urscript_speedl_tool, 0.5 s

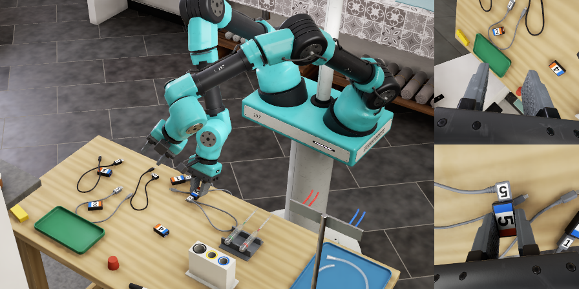R -52 1316 1471, -21 95 -24, -81 -3 58, 24. L -177 1120 1407, -55 81 19, 77 59 -26, 45. Camera 1362, 0 61 79, 100 0 0

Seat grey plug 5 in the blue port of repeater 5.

speedl(in_tool([0.050, -0.001, 0.031, 0.06, 0.05, 0.02]), a=5) # right
rq_move(254) # right
speedl(in_tool([0.000, 0.000, 0.000, 0.00, 0.00, 0.00]), a=5) # left
rq_move(132) # left
